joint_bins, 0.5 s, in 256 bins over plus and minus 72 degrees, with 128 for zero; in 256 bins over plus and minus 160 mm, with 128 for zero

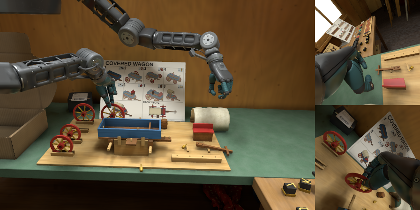R joints 26 16 -77 103 41 -56 -45, 273 141 965, 25 10 -96, -40 92 -1, 3, tips 16 36 124, 24 55 125, 8 54 126, -10 42 56. L joints 39 22 -17 56 54 -64 -46, 673 286 1013, 0 0 -100, -75 66 0, 11, tips 17 -29 106, 18 -65 107, 6 -43 74, -10 -40 66. Torso joints 576. Base. Camera 797 -569 1308, -37 85 -37, 91 41 3

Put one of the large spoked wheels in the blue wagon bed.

129 124 126 115 129 133 122 0 128 128 128 128 128 128 128 128 128 128 128 128 128 128 128 128 128 128 128 27 128 128 128 128 128 128 128 128 128 128 128 128 128 128 128 128
